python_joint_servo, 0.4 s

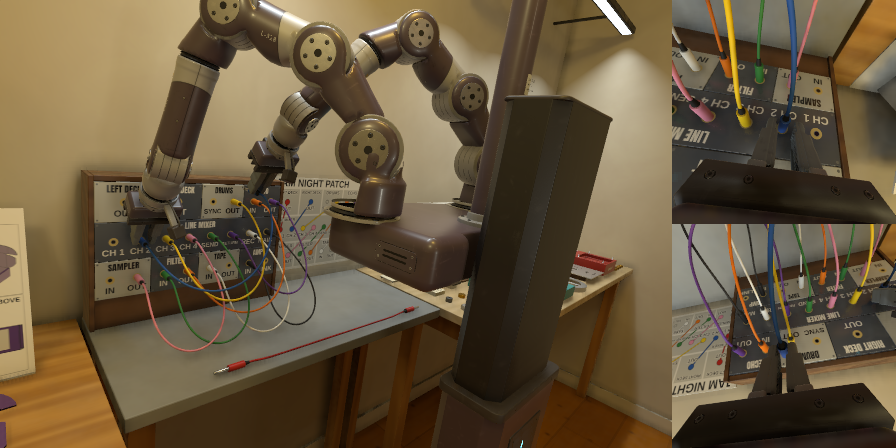R joints -62 35 6 97 117 -39 -69, 409 193 335, 64 0 -76, 0 100 0, 12. L joints 40 36 22 106 -56 -29 20, 474 419 213, 63 1 -77, -1 100 1, 22. Torso joints 831. Base. Camera -372 647 456, 72 -66 -21, -65 -75 12
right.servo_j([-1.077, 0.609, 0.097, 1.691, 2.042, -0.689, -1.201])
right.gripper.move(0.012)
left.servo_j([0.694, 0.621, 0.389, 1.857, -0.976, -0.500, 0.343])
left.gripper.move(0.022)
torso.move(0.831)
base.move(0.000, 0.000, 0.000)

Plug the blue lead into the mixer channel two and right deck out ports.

right.servo_j([-1.094, 0.652, 0.090, 1.617, 2.034, -0.626, -1.130])
right.gripper.move(0.000)
left.servo_j([0.802, 0.469, 0.294, 2.033, -1.230, -0.501, 0.508])
